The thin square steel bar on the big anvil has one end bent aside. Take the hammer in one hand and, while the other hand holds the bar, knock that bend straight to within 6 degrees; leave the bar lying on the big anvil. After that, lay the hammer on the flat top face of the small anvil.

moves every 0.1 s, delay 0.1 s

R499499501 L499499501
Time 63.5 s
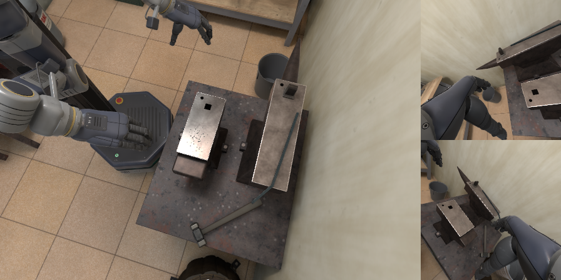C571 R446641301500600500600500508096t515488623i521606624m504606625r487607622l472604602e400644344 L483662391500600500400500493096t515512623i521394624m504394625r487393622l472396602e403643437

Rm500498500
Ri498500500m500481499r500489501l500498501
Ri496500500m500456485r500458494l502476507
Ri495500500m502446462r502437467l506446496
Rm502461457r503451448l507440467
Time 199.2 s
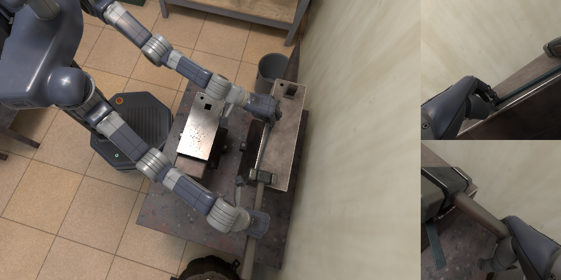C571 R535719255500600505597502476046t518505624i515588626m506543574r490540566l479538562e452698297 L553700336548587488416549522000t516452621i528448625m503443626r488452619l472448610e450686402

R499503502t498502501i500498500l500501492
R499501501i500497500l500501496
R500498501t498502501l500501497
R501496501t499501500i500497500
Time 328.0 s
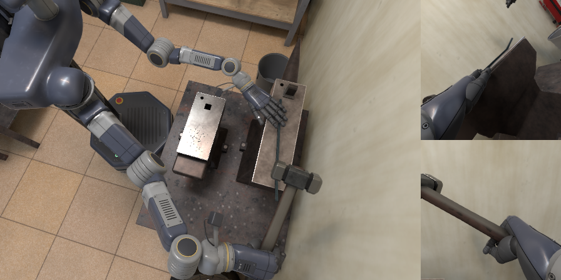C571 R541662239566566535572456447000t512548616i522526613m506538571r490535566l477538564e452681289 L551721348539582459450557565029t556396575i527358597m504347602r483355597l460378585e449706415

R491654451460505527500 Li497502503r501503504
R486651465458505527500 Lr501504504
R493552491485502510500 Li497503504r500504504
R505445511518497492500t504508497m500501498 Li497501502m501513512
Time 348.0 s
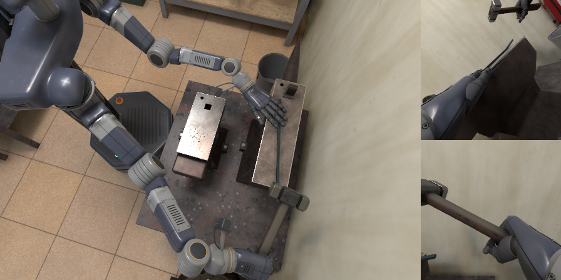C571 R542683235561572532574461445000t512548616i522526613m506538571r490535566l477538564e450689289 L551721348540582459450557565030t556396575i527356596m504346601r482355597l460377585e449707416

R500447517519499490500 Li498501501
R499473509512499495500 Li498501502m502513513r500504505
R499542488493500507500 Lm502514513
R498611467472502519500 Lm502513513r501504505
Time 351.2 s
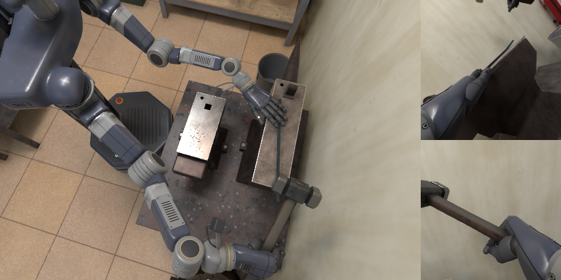C571 R542667240567561542571462441000t512549616i521526613m506538571r490534566l477537564e452684290 L551721348540582459450557565030t556396575i526356595m504347602r482354596l460378586e450706416

R492657464460503528500 Li499500499m501512512r500503503l501508508
R487653476457503529500 Lm501512512r500504504
R494554495485501511500 Li500501503
R503445507518499491500m500501498l501502494 Li500502504r500503504
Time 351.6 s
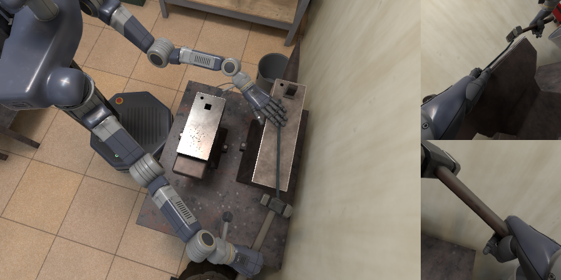C571 R538726226541591499582462457000t513549616i522525612m507538568r491534566l480536568e446702293 L551721348539582459449556565031t556396575i525354591m505346601r483356598l460377585e449706416

R508415510525498485500l501503494 Li501502504m500513513r500504504
R507428512520498487500m500501498l502501496 Li501503504r500503504
R502438513518499489500l502501496 Li501503504m500513513l501509509
R501445515519499490500 Li500503504
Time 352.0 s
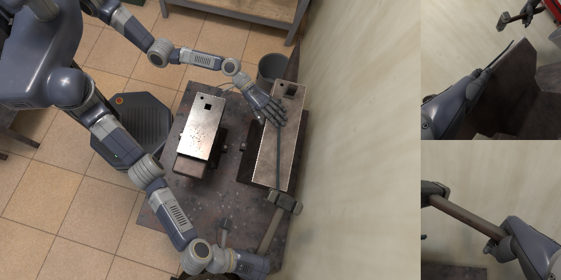C571 R541695231556580523577461449000t512548616i521526613m506538571r490534566l477537564e449692290 L551721348540582459449557565031t556396575i527355594m505346601r482355597l460377585e449706416

R502438518521499488500 Lr500504504
R501433521522499487500 Li499501501m500514513
R499447517519499490500 Li499501502r500504504
R499469511513499494500
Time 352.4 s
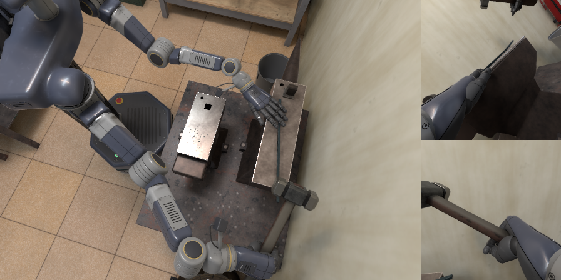C571 R543669240567562541571462441000t512548616i522526613m506538571r490534566l477537564e452685290 L551721348539582459449557565030t556396575i528356596m504347602r482355597l460377585e449706416

R500488505 Li498502503r501504504l501509509
R501495502505500499500
Lr501504504
Lr501503503l501509509
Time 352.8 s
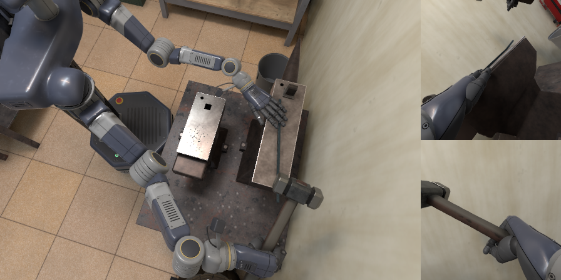C571 R543664242569557545570464439000t512548616i522526613m506538571r490534566l477537564e453683290 L551721348539582459449556565030t556396575i528356596m504347602r482356598l460378585e449706416

Li498502503
hold
Lr500502503
R501499502504499500500 Li497505505m501513513
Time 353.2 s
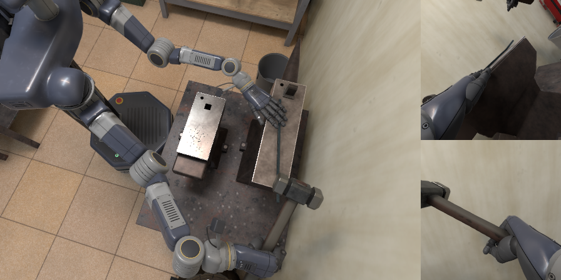C571 R543664242569557545570464439000t512548616i522526613m506538571r490534566l477537564e453684290 L551721348539582459449556565030t556396575i528356597m504347602r482357598l460378585e449706416

R503506503503499502500
R501554488489500510500 Li497504504r501503504
R498616468471502521500 Li497502501
R492657464460503529500 Ll501509510
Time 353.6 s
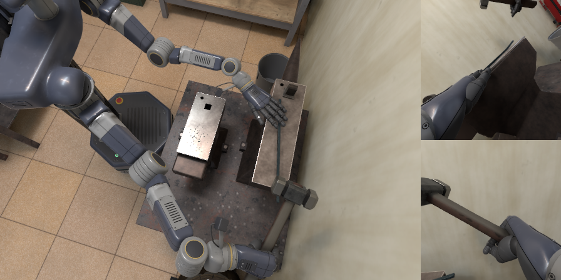C571 R543682237562570536574462445000t512549616i522526612m506538571r490535566l477537564e452685290 L551721348539582459449556565030t556396575i527357597m504347602r482355597l460378585e450706416

R488651476458503529500
R494551494484501510500 Ll501509510
R504444507517498491500i502492494m500501498l501502494 Li498501501l502510510
R509414512524497485500l501503493 Ll502511511
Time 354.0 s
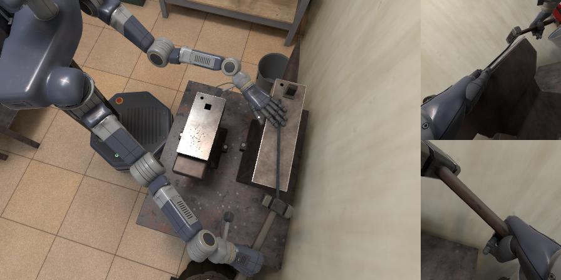C571 R539721228543590506582464455000t512549616i522525612m506539568r491535563l479537564e447702293 L551720348540582459450556565029t556396575i527358597m504347603r482355598l459376584e450706416

R508428513520498487500l501501496 Li498500501m501512512
R502438513518499489500i502489490m501500497
R501443515519499489500 Li498501502l502509509
R502436519521499488500i502490492
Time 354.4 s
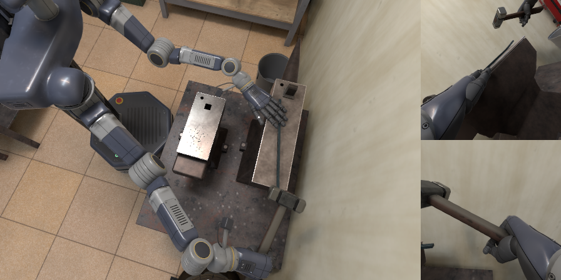C571 R543691234557577529577463447000t512548616i522525612m506538571r490535565l477537564e450690290 L551721348540582459450556565030t556396575i527357597m504347602r482355597l460377585e449706416

R501432521522499488500i502493495e503484499
R500447517519499490500e501488499
R499475508i502490492
R499542487492500507500
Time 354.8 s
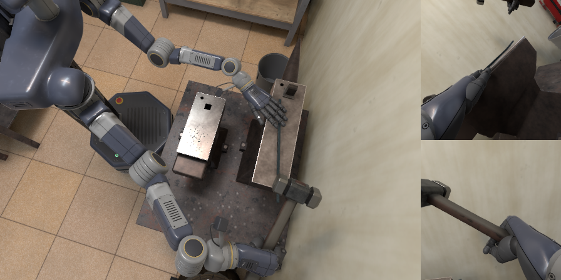C571 R544667242567559545572464440000t512548616i521526613m506538571r490535565l477537564e452684290 L551721348539582459450556565030t556396575i527357597m504346602r482355597l460377585e450706416

R497612467472502520500 Li497501501r501504504
R492657465460503529500
R487652476457503528500 Ll502508509
R493554494484501510500
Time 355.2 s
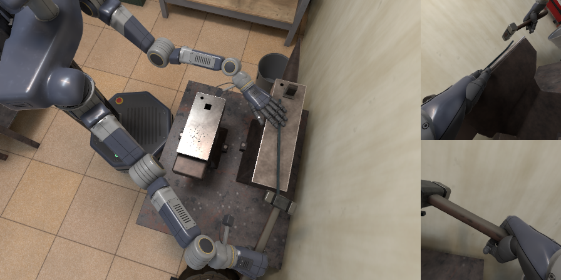C571 R541718229544589508582464455000t512549616i522526613m506538570r490535565l477537564e448696291 L551721348540582459450557565030t556396575i527357597m504346602r483356598l460377585e450706416

R504446506518498491500m500501498l501502494 Li498501501
R509416511525497486500l501503493
R507428513520499487500m500501498l501501496 Ll502511511
R502438514518499489500 Lm501513512
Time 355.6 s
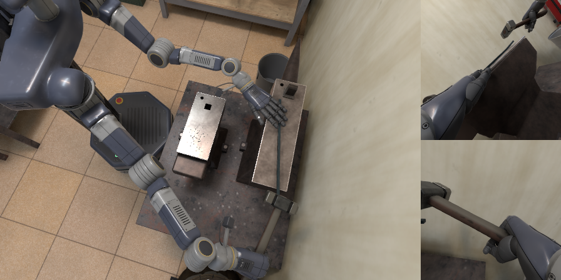C571 R542703231552583521579463451000t512549616i521526613m506538571r490535566l477537564e449694290 L551721348540582459450557565030t556396575i527357597m504346602r483356598l460376584e449706416

R501444515519499490500 Li498500500r500502503
R502436518521499488500 Ll501509509
R501433521523499487500
R500448517519499490500 Li497501501m501513513r500503504
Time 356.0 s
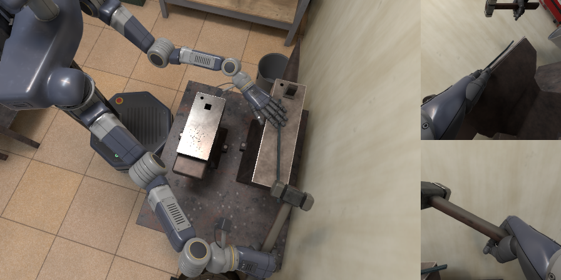C571 R544677239563567539574463443000t512548616i521526613m506538571r490535566l477537564e451687290 L551721348540582459450557565030t556396575i527357597m504347602r483354596l460377585e449706416

R499475509 Lr500504505
R498542487492501508500 Lm502513513
R497612466472502520500 Lr500506507
R492657464460503529500 Lr500507507
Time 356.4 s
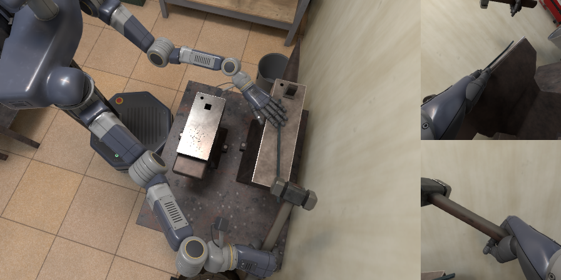C571 R543681237562570536574463444000t512549616i521526613m506538571r490535566l477537564e452685290 L551721348539582459449556565030t556396575i526357597m504347602r482353595l460377585e450706416

R488652476457503528500
R494553494484501510500 Lr500505504
R504445507518498491500i502492493m500501498l501502494
R509415512525497485500l501503493 Li498500500m502513513
